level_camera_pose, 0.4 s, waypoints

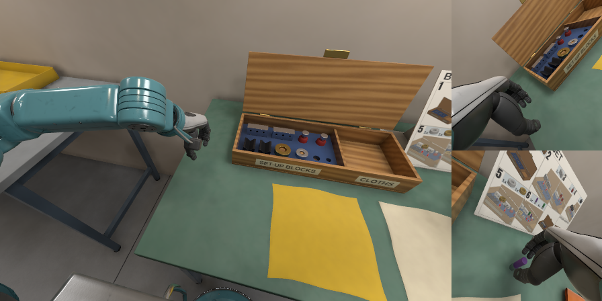R 682 438 227, 3 100 2, 74 -4 68, 34, tips 15 22 124, 21 71 125, 4 72 125. L -74 352 326, 0 100 0, -37 1 -93, 40, tips 15 -19 124, 21 -74 125, 4 -74 126. Base. Head 12 48. Camera 492, 0 74 67, 100 0 0
R671609307503600502574496568034t500500500i500500500m500500500 L482588331500600500463501407040t500500500i500500500m500500500 B500500500 E500500

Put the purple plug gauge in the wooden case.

R670610307m500500499 L469587328500600500461500408040
